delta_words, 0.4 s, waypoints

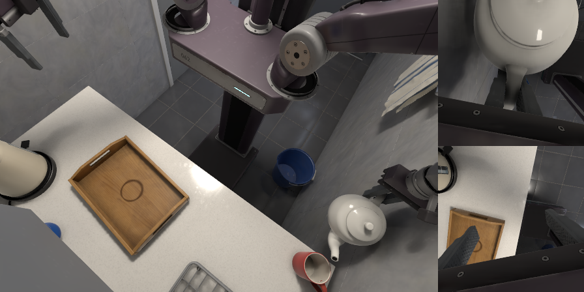R -407 397 445, 0 100 0, 24 0 97, 110. L 484 582 115, -1 100 1, -75 -1 66, 17. Camera 1659, 6 91 42, 100 -6 0

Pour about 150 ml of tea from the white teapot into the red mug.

R left 1 tipaway 0 L left 13 up 12 near 14 tipaway 5 tipright 4 close 17
